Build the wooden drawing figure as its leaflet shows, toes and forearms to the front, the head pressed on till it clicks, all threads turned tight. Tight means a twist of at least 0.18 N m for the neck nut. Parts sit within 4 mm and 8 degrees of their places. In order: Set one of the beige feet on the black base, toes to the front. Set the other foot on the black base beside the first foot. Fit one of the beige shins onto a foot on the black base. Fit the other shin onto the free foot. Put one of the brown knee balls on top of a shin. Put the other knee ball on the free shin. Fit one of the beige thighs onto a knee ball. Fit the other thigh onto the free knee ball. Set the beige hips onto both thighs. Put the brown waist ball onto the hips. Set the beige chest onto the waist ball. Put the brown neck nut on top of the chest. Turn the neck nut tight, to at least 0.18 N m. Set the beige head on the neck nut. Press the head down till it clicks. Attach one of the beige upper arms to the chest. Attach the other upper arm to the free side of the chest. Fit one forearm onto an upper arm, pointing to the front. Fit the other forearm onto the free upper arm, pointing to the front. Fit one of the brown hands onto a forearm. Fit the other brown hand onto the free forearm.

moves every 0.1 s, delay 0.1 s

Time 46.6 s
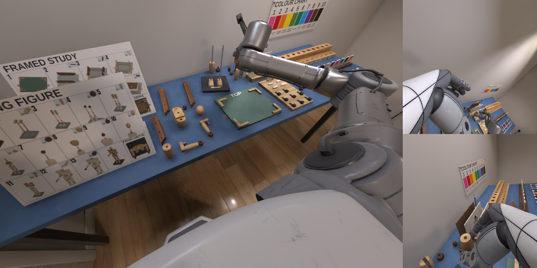C552 R543577433457570557580500561010t515532634i516568635m507548569r489546561e612562335 L437473350594534508511494401104t509510633i525388635m507387635r489387631e368519267 E473552

R477461505500481501500t501513497 L511503504501501479500
R477461506500481501500t501513497 L512503504501500479500
R478463506500482500500t501513496 L512503504500500479500
R481473504500484500500t501514496 L512503503501500479500
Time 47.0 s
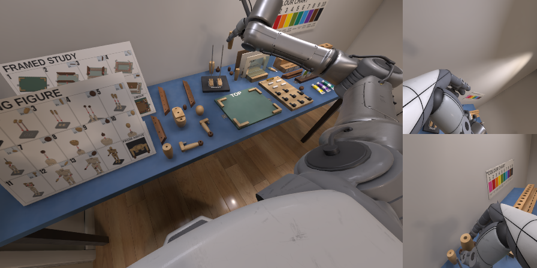C552 R532560436441570541557500582010t515532634i517567635m507549568r489547560e610554338 L443473353600502508508492401104t509510633i525388635m507387635r489387631e367535270 E473552

R485485503501487500500t501514496 L512503504501500479500
R492501502t500513496 L513503504501500479500
R497512500500497501500t500511497i502489497 L514502504501500479500
R499512499t500507499i501494499 L514503504501500479500
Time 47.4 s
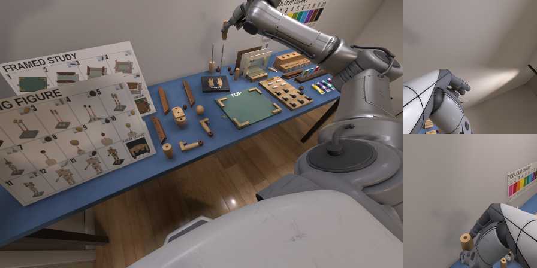C552 R526556437436570532545500589010t516532634i517568635m507549568r489547560e609554340 L448473355596472508506491401104t509510633i525388635m507387635r489387631e370548274 E473552

R500504498t500505499i501495499m500499501r500499501 L514503504501501479500
Rt500505499m500499502 L513503504500501479500
Rt500505498 L512503504500500479500
Rt500506498r500500501 L512504503500500479500
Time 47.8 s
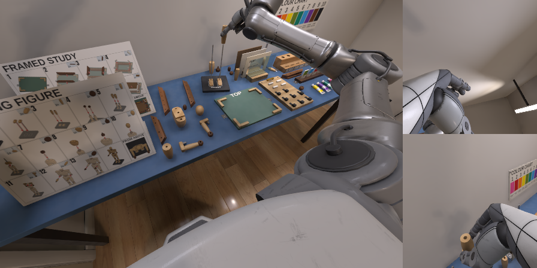C552 R526558437435569531544501590011t515531634i517569636m507548568r489546561e609554339 L452473357586449507503491400104t509510633i525388635m507387635r489387631e373556277 E473552

Rt500506499m500500501 L510506503499501480500
Rt500506499 L506508504497501480500
Rt500506499 L503510503496502480500
Rt500506499 L500512502495502480500
